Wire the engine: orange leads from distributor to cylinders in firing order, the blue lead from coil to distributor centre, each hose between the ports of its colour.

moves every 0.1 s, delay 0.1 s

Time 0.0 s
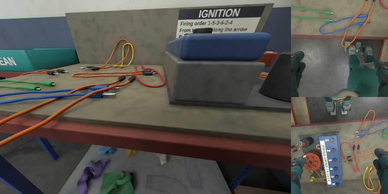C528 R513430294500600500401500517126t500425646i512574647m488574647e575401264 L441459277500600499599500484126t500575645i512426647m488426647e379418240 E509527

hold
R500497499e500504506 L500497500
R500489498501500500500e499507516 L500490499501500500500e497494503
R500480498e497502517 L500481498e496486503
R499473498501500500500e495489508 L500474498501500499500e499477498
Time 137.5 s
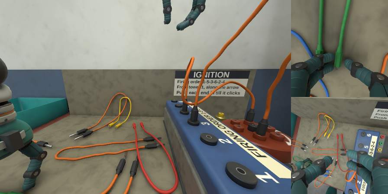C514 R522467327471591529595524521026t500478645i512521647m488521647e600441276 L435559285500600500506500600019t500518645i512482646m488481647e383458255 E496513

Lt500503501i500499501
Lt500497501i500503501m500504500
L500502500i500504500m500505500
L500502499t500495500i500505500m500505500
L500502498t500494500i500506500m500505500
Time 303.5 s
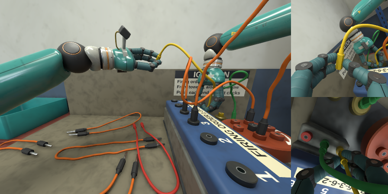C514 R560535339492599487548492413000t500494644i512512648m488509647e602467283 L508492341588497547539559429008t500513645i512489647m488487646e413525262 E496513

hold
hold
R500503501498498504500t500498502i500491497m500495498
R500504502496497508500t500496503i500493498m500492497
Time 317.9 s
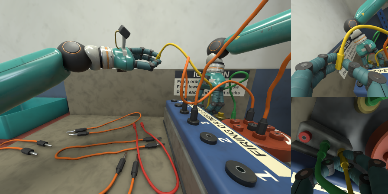C514 R559538339487599490549498413000t500495642i512514646m488498643e604468282 L508492342588497547539559429008t500513645i512489647m488486646e413525262 E496513

R499500500
R499500500t500519489i500476490m500485492
Rt500514493i500480492m500490495
Ri500481493
Rt500517491i500479491m500488493
Rt500520488i500477489m500486491 L500502500
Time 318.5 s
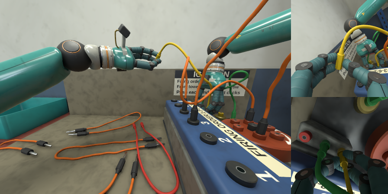C514 R559538339487599490549498413000t500494642i512514647m488498644e605468281 L508491342588497547539559430008t500513645i512489647m488486646e413524262 E496513

Rt500522486i500475488m500484490 L500503499
L500503499
hold
hold
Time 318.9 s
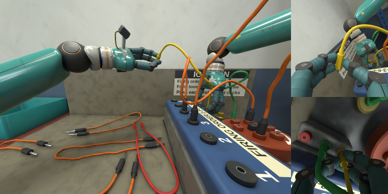C514 R559538339487599490549498413000t500495642i512514647m488498644e605468281 L508492341588497547539559430008t500513645i512489647m488486646e413525262 E496513

R499500500
R499499500
R499498500
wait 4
L499500499
hold
hold
Ri500474488m500485491
hold
hold
hold
R499498500
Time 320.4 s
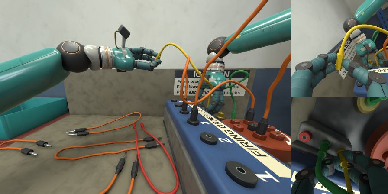C514 R559538339487599490549498413000t500495642i512514647m488498644e605468281 L508492341588497547539559429008t500513645i512489647m488486646e413525262 E496513

R499497500
hold
R499496500
hold
hold
R500500500500500500500
Rm500486492
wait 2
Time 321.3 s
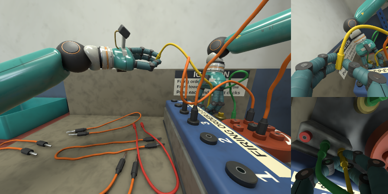C514 R560538339487599490549498413000t500495642i512514647m488498644e605468281 L508492341588497547539559430008t500513645i512489647m488486646e413525262 E496513

Rt500514492i500484493m500491495
Rt500502499i500497499m500498499
Rt500499500i500501500m500501500
Rt500497500i500502500m500503500
Rt500496500i500503500m500504500
Rt500493500i500505499m500510500
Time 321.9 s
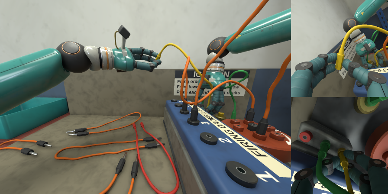C514 R560538339487599490549498413000t500492643i512516647m488500644e605468281 L508492341588497547539559429008t500513645i512489647m488486646e413525262 E496513

R500499499t500484502i500510499m500522502
Rt500481503i500510499m500526503
R499500500t500481503i500504500m500525502
Rt500484502i500498500m500512501
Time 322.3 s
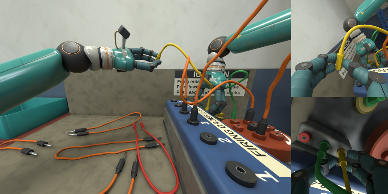C514 R560538339486599490549498413025t500480644i512525646m488519646e605468281 L508492341588497547539559429008t500513645i512489647m488486646e413525262 E496513

Rt500487502m500500501
Rm500495500
R496497501t500492502m500494500
R496488502
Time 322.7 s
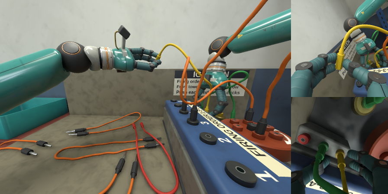C514 R560538339486599490548498412034t500473645i512522646m488525647e605468281 L508492341588497547539559429008t500513645i512489647m488486646e413525262 E496513

R498478502t500496501
R504469501t500498501
R509462500t500500501
R512454500t500506500
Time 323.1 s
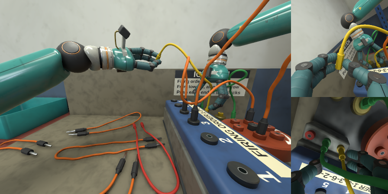C514 R562528339486599490549498413037t500468647i512522646m488521646e606463280 L508492341588497547539559429008t500513645i512489647m488486646e413525262 E496513

R506448500501496500500t500508499
R490445502505488502500t500508498
R472447503509479504500t500505499
R460453504512472505500
